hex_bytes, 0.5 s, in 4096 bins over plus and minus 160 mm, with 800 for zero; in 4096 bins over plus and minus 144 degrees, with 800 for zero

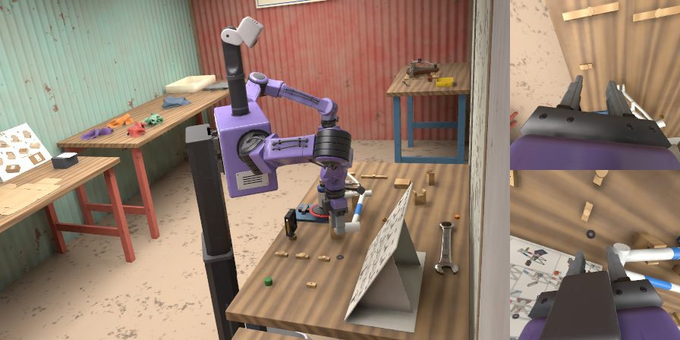R 186 819 1499, 0 100 1, -20 0 98, 41. L 257 761 2130, 0 100 0, 75 0 -67, 44. Base. Camera 933, -5 35 93, 99 13 0

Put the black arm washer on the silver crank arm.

8257B0A758028006318FB800800800800800800872800800800
